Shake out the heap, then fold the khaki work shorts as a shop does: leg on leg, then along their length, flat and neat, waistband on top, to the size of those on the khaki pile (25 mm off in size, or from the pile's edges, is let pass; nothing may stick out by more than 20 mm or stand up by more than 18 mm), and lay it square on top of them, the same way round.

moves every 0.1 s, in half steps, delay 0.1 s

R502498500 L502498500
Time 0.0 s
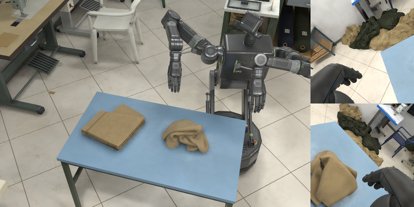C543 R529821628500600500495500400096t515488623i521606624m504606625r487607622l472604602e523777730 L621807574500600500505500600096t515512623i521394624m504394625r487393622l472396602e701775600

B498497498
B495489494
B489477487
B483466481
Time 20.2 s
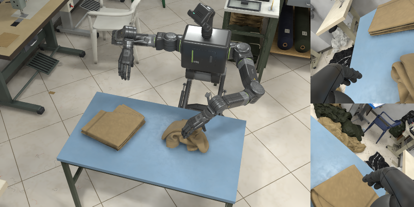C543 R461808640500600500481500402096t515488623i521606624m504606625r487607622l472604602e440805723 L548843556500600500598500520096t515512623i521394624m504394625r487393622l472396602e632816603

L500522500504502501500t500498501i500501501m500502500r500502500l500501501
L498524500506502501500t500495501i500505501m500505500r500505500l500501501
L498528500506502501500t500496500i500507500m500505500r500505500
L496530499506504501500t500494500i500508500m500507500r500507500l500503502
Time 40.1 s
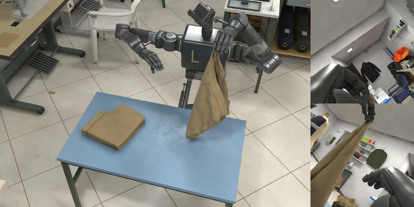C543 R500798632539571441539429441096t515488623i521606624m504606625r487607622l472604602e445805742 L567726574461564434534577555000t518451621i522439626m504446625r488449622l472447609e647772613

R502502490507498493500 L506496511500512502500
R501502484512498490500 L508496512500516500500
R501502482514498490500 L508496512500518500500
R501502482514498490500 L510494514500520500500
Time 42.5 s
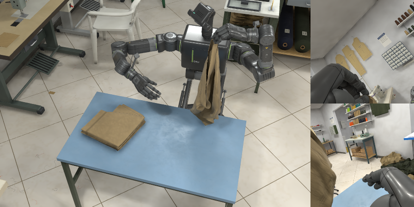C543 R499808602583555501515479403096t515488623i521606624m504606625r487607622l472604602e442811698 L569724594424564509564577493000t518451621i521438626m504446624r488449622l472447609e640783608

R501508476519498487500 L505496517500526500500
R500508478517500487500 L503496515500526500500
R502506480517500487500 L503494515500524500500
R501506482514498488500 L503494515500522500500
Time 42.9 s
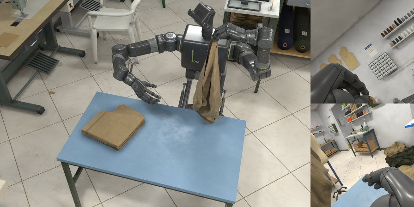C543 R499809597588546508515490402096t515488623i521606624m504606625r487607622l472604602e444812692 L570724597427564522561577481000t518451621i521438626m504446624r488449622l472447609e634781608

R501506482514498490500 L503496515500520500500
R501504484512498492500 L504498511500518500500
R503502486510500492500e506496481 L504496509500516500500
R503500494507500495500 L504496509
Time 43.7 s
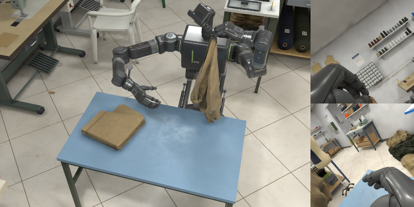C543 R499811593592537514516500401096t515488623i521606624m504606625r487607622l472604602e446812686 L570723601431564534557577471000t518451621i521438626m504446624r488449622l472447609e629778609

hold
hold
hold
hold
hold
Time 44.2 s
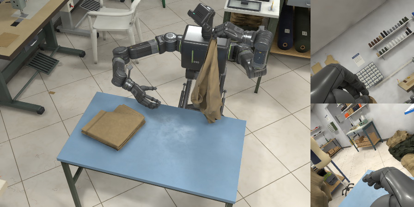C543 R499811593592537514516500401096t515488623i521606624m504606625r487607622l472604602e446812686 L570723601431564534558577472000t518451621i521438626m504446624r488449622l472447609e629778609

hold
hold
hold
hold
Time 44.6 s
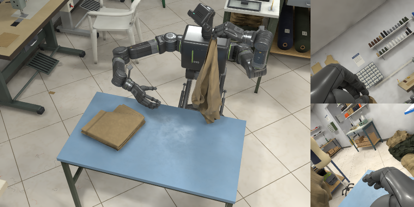C543 R499811593592537514516500401096t515488623i521606624m504606625r487607622l472604602e446812686 L570723601431564534558577472000t518451621i521438626m504446624r488449622l472447609e629778609

hold
hold
hold
hold
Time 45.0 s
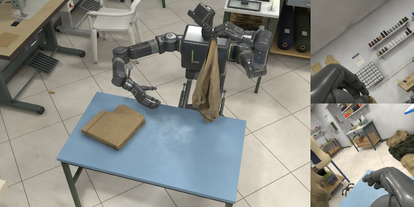C543 R499811593592537514516500401096t515488623i521606624m504606625r487607622l472604602e446812686 L570723601431564534558577472000t518451621i521438626m504446624r488449622l472447609e629778609

hold
hold
hold
hold
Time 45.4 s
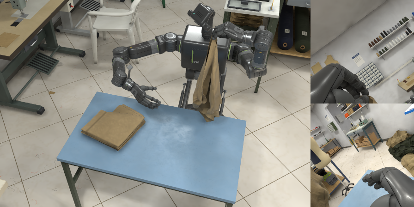C543 R499811593592537514516500401096t515488623i521606624m504606625r487607622l472604602e446812686 L570723601431564534558577472000t518451621i521438626m504446624r488449622l472447609e629778609

hold
hold
hold
hold
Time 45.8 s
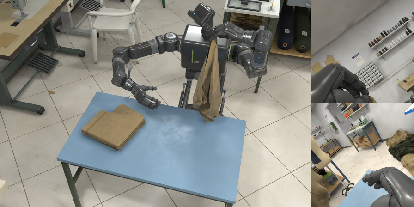C543 R499811593592537514516500401096t515488623i521606624m504606625r487607622l472604602e446812686 L570723601431564534558577472000t518451621i521438626m504446624r488449622l472447609e629778609

hold
hold
hold
hold
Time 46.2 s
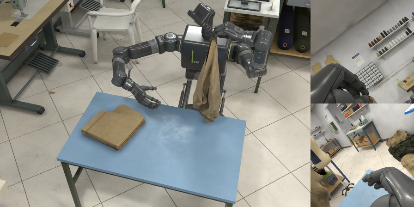C543 R499811593592537514516500401096t515488623i521606624m504606625r487607622l472604602e446812686 L570723601431564534558577472000t518451621i521438626m504446624r488449622l472447609e629778609

hold
hold
hold
hold
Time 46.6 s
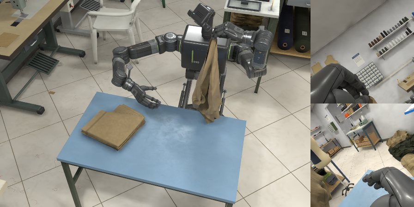C543 R499811593592537514516500401096t515488623i521606624m504606625r487607622l472604602e446812686 L570723601431564534558577472000t518451621i521438626m504446624r488449622l472447609e629778609

hold
hold
hold
hold
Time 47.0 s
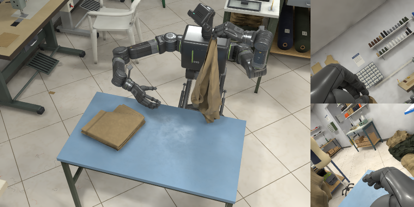C543 R499811593592537514516500401096t515488623i521606624m504606625r487607622l472604602e446812686 L570723601431564534558577472000t518451621i521438626m504446624r488449622l472447609e629778609

hold
hold
hold
hold
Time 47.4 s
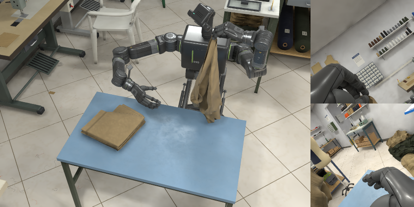C543 R499811593592537514516500401096t515488623i521606624m504606625r487607622l472604602e446812686 L570723601431564534558577472000t518451621i521438626m504446624r488449622l472447609e629778609

hold
hold
hold
hold
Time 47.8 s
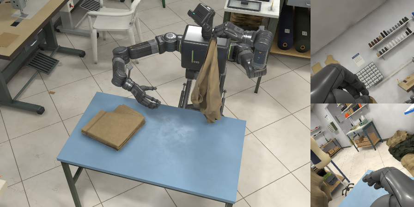C543 R499811593592537514516500401096t515488623i521606624m504606625r487607622l472604602e446812686 L570723601431564534558577472000t518451621i521438626m504446624r488449622l472447609e629778609

hold
hold
hold
hold
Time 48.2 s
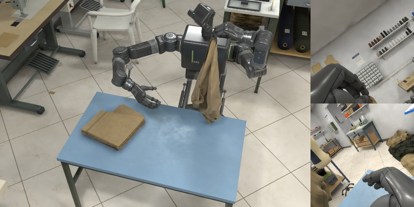C543 R499811593592537514516500401096t515488623i521606624m504606625r487607622l472604602e446812686 L570723601431564534558577472000t518451621i521438626m504446624r488449622l472447609e629778609

hold
hold
hold
hold
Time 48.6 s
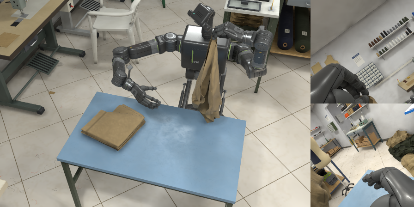C543 R499811593592537514516500401096t515488623i521606624m504606625r487607622l472604602e446812686 L570723601431564534558577472000t518451621i521438626m504446624r488449622l472447609e629778609

hold
hold
hold
hold
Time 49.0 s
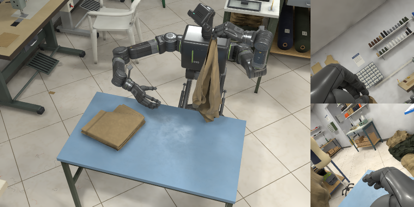C543 R499811593592537514516500401096t515488623i521606624m504606625r487607622l472604602e446812686 L570723601431564534558577472000t518451621i521438626m504446624r488449622l472447609e629778609

hold
hold
hold
hold
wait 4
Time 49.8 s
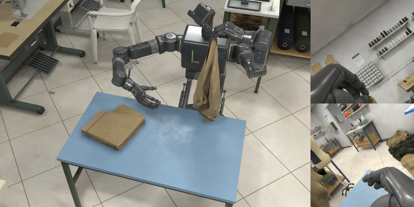C543 R499811593592537514516500401096t515488623i521606624m504606625r487607622l472604602e446812686 L570723601431564534558577472000t518451621i521438626m504446624r488449622l472447609e629778609

hold
hold
hold
hold
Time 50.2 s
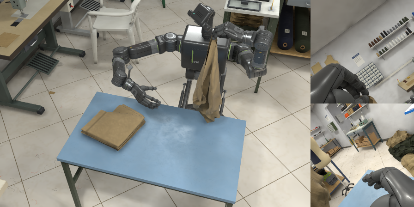C543 R499811593592537514516500401096t515488623i521606624m504606625r487607622l472604602e446812686 L570723601431564534558577472000t518451621i521438626m504446624r488449622l472447609e629778609

hold
hold
hold
hold
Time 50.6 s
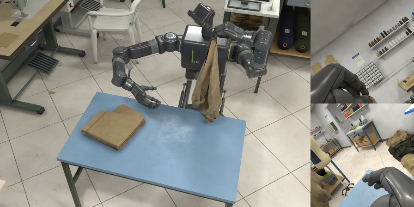C543 R499811593592537514516500401096t515488623i521606624m504606625r487607622l472604602e446812686 L570723601431564534558577472000t518451621i521438626m504446624r488449622l472447609e629778609

hold
hold
hold
hold
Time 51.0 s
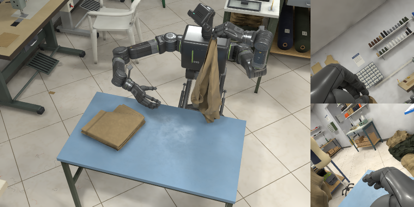C543 R499811593592537514516500401096t515488623i521606624m504606625r487607622l472604602e446812686 L570723601431564534558577472000t518451621i521438626m504446624r488449622l472447609e629778609

hold
hold
hold
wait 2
R506490499497496504500
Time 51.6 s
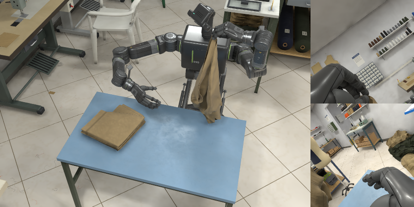C543 R499811593592537514516500401096t515488623i521606624m504606625r487607622l472604602e446812686 L570723601431564534558577472000t518451621i521438626m504446624r488449622l472447609e629778609

R511482496493492505500
R516474493491488506500
R518474491492488509500
R520470490490486510500
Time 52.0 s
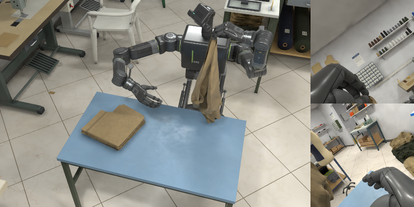C543 R501808591589541518521497402096t515488623i521606624m504606625r487607622l472604602e447812682 L570723601431564534558577472000t518451621i521438626m504446624r488449622l472447609e629778609

R522470490490484510500
R527468489488482510500
R529468489488482512500
R533468488486482512500
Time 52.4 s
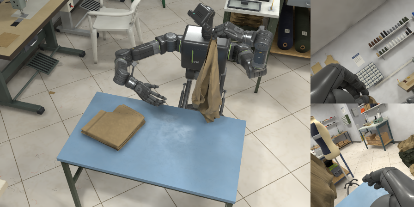C543 R505803589584549525533492406096t515488623i521606624m504606625r487607622l472604602e451808675 L570723601431564534558577472000t518451621i521438626m504446624r488449622l472447609e629778609

R535468488487480514500
R537470487487480514500
R539470485485478513500
R543474486485478513500
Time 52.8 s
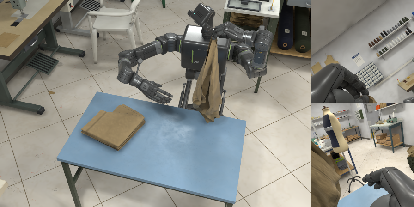C543 R511798586575559531546487412096t515488623i521606624m504606625r487607622l472604602e457803665 L570723600431564534558577472000t518451621i521438626m504446624r488449622l472447609e629778609

R545476488485478513500
R545480488485478513500e551468459
R547484489483478513500r500498500l500499501e550466461
R547486489482480511500t500505502i500497501m500498500
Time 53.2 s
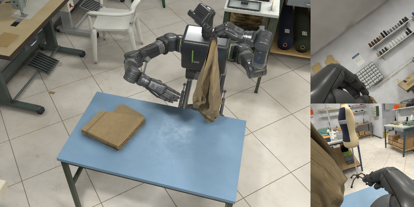C543 R519794583564568535561483422096t515488623i521606624m504606625r487607622l472604602e466798656 L570723600431564534558577472000t518451621i521438626m504446624r488449622l472447609e629778609

R549490491480480508500t500502501i500498501
R549490491480480506500t500506502i500497501m500498500r500498500l500499501
R551494491480482506500t500517503i500491502m500494500r500497500l500498501
R549494489481484505500t500502500i500498500m500499500r500497500
